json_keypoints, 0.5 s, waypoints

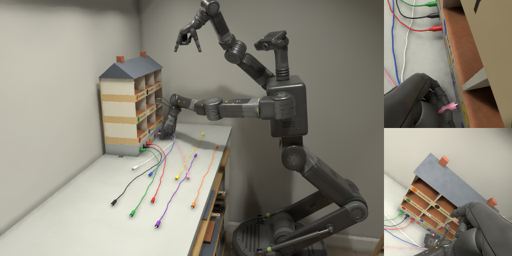R 495 81 498, 0 0 -100, 100 0 0, 72, tips 15 -12 123, 15 106 124, 6 44 74, -10 40 66, -21 39 60. L 687 -58 14, 51 -37 -78, 11 -86 49, 0, tips 16 -37 105, 18 -57 108, 6 -45 63, -10 -43 56, -22 -42 51. Base. Camera 157 1629 602, 19 -94 -30, -98 -20 -1
{"right": {"points": [495.6, 81.4, 618.4, 449.3, 81.5, 498.6, 541.2, 81.5, 498.3], "thumb": [15.1, -12.3, 123.0], "index": [15.3, 105.5, 123.8], "middle": [6.0, 43.8, 74.4], "ring": [-9.7, 40.2, 66.2], "little": [-21.4, 39.2, 59.9]}, "left": {"points": [626.5, -13.1, 107.7, 688.3, -66.7, 19.3, 686.1, -49.4, 9.5], "thumb": [16.4, -36.9, 105.5], "index": [18.5, -56.5, 108.0], "middle": [6.4, -44.7, 62.9], "ring": [-9.9, -43.4, 55.5], "little": [-21.9, -41.7, 50.7]}, "base": [0.0, 0.0, 0.000]}

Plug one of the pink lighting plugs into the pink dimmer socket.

{"right": {"points": [496.8, 81.7, 617.6, 450.3, 81.6, 497.8, 542.1, 81.6, 497.4], "thumb": [14.9, -12.0, 123.1], "index": [15.4, 105.6, 124.1], "middle": [5.9, 43.7, 74.9], "ring": [-9.8, 40.4, 66.3], "little": [-21.0, 39.4, 60.4]}, "left": {"points": [637.1, -9.9, 112.1, 699.9, -62.3, 23.8, 697.5, -45.0, 14.0], "thumb": [22.4, -61.2, 87.8], "index": [24.5, -32.4, 88.1], "middle": [6.4, -45.2, 62.6], "ring": [-10.0, -43.4, 55.3], "little": [-21.5, -41.7, 51.0]}, "base": [0.1, 0.0, 0.000]}
